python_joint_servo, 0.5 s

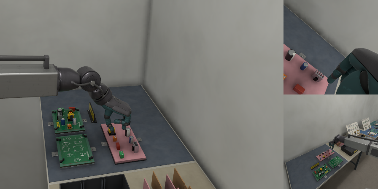R joints -9 84 187 -7 -48 11, 815 122 127, 0 -1 -100, 100 2 0, 12, tips 15 26 122, 15 68 123, 6 36 87, -9 32 78, -19 32 71. Torso joints 693. Base. Camera 565 -830 758, 29 84 -45, 95 -29 8
arm.servo_j([-0.159, 1.473, 0.187, -0.119, -0.840, 0.191])
arm.gripper.move(0.012)
arm.move_thumb(0.015, 0.026, 0.122)
arm.move_index(0.015, 0.068, 0.123)
arm.move_middle(0.006, 0.036, 0.087)
arm.move_ring(-0.009, 0.032, 0.078)
arm.move_little(-0.019, 0.032, 0.071)
torso.move(0.693)
base.move(0.000, 0.000, 0.000)

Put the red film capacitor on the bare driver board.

arm.servo_j([-0.159, 1.422, 0.190, -0.125, -0.788, 0.200])
arm.move_thumb(0.015, 0.025, 0.122)
arm.move_index(0.014, 0.069, 0.123)
arm.move_ring(-0.009, 0.032, 0.077)
arm.move_little(-0.018, 0.032, 0.071)
